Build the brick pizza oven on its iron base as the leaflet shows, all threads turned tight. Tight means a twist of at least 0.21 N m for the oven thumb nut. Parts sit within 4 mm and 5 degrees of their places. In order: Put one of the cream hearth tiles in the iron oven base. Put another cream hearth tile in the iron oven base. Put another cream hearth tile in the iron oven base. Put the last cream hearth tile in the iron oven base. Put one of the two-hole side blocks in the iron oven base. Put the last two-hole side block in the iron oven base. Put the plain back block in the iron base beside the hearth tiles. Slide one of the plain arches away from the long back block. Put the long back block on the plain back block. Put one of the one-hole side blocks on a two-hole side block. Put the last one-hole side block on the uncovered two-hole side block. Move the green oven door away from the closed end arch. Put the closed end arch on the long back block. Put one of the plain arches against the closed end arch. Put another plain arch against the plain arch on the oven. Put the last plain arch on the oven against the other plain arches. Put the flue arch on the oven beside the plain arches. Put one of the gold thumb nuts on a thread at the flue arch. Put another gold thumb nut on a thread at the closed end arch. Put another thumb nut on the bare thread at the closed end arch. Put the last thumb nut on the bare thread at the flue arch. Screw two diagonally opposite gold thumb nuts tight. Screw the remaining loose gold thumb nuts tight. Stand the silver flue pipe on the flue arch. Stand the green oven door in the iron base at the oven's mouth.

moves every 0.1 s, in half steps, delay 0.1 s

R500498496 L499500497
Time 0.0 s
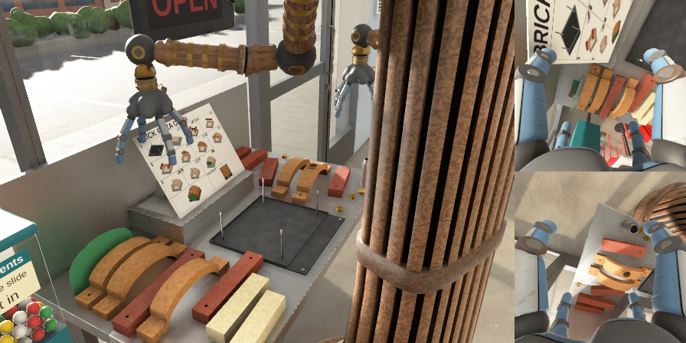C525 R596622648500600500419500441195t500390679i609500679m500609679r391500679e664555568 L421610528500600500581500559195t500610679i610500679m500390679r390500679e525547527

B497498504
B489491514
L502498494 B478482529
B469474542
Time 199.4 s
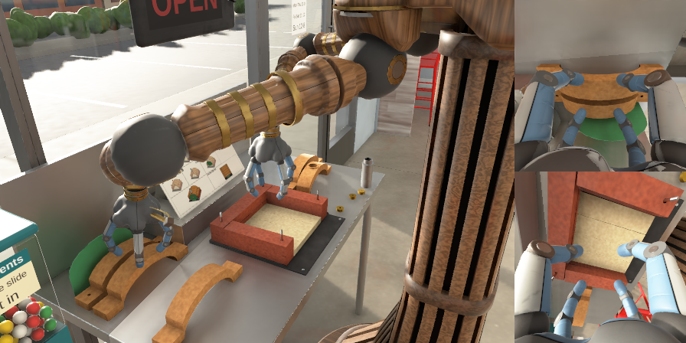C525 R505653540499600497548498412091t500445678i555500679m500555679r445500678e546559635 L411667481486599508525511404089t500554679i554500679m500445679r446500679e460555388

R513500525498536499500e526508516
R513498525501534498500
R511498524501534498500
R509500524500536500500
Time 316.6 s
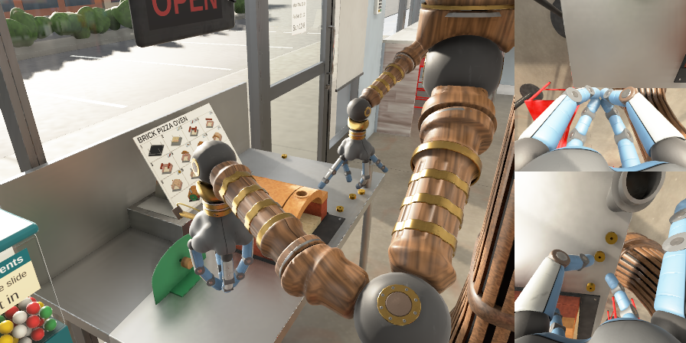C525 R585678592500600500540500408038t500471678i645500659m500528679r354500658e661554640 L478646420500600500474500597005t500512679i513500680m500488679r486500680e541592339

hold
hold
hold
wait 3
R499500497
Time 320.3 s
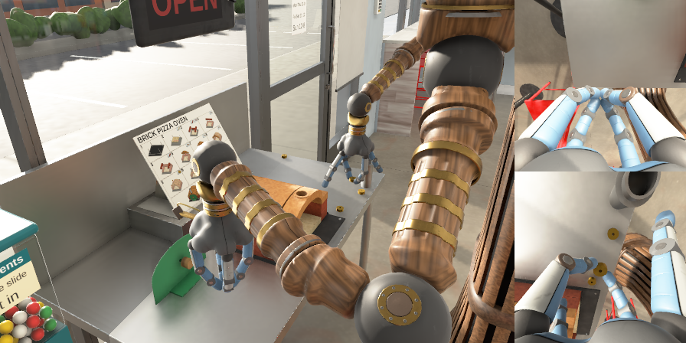C525 R583669590499600500544501410022t500480678i625500674m499521678r376500674e659549641 L478646420500600500474500597005t500512679i513500680m500488679r486500680e541592339

R472450475498464499500
R467460471500462500500
R464468467500462500500
R460478466500464500500
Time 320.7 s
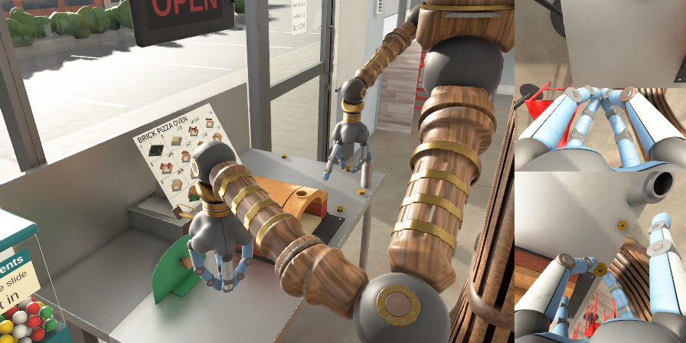C525 R577657585500600500566500425022t500480678i623500675m500521678r379500675e648538642 L478646420500600500474500597005t500512679i513500680m500488679r486500680e541592339

R459486465498464499500
R457490464498464499500
R457494462499464502500
R457498462499464502500
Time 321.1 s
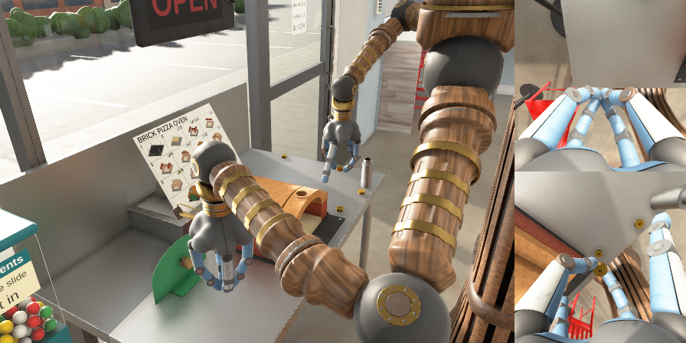C525 R567654577501600500585499447022t500480678i623500675m500521678r379500675e633535641 L478646420500600500474500597005t500512679i513500680m500488679r486500680e541592339

R457500462500464500500
R456500461500464500500
R455502463499466502500
R456504461499468502500
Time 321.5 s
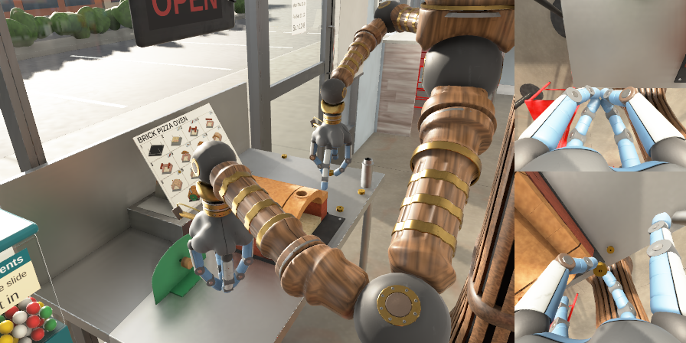C525 R555654567500600500597500476022t500480678i623500675m500521678r379500675e613535637 L478646420500600500474500597005t500512679i513500680m500488679r486500680e541592339

R462508466499476502500
R471512472499488502500
R481510483500496500500
hold
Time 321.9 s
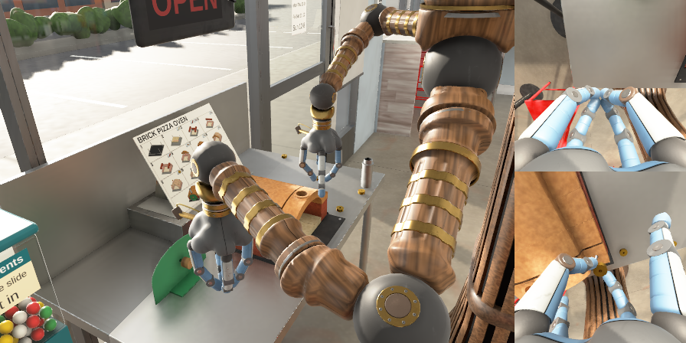C525 R548656561500600500600500490021t500480678i623500675m500521678r379500675e605538634 L478646420500600500474500597005t500512679i513500680m500488679r486500680e541592339

R502500501499500502500
hold
hold
hold
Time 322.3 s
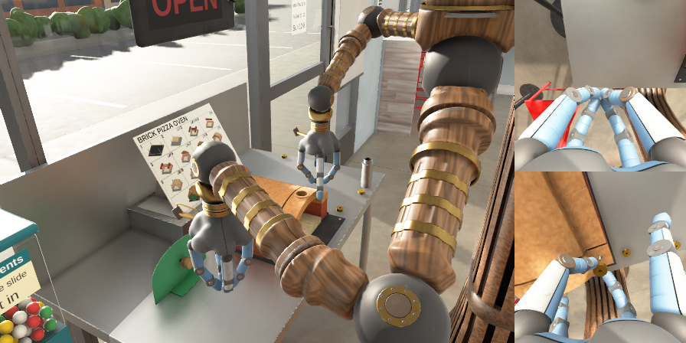C525 R547656560500600500600500491021t500480678i623500675m500521678r379500675e604538633 L478646420500600500474500597005t500512679i513500680m500488679r486500680e541592339

R502506501
R502512501
R502514501
R504516502
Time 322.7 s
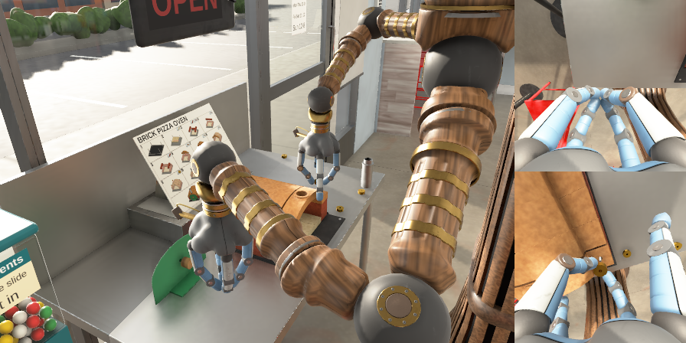C525 R546658560500600500600500491021t500480678i623500675m500521678r379500675e603540633 L478646420500600500474500597005t500512679i513500680m500488679r486500680e541592339

R504516502
R502514501
R502514501e488506493
R502516501e493506497
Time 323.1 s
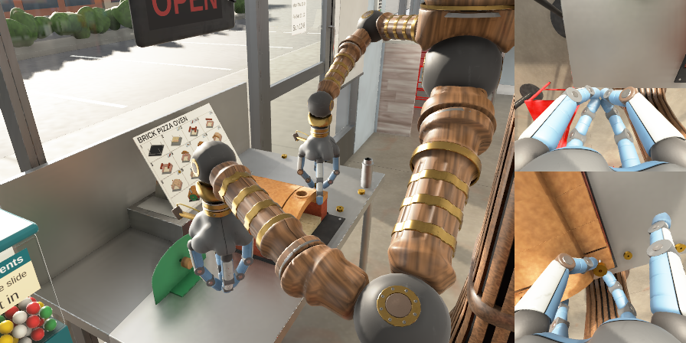C525 R546662560500600500600500491021t500480678i623500675m500521678r379500675e603542633 L478646420500600500474500597005t500512679i513500680m500488679r486500680e541592339

R502516501
R504514502
R504508502
hold
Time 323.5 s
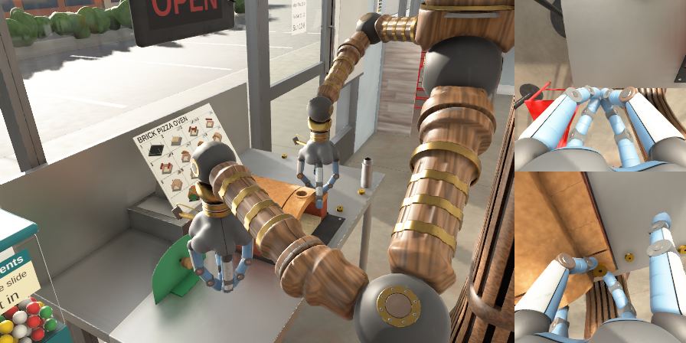C525 R546666560500600500600500491021t500480678i623500675m499521678r379500676e602544632 L478646420500600500474500597005t500512679i513500680m500488679r486500680e541592339

Rm503485492
hold
Rt500507497i505500497m502489494
Rt500502499i502500499m501496498
R502498501t500499500i501500500m500501500
Rt500499500i499500500m500501500
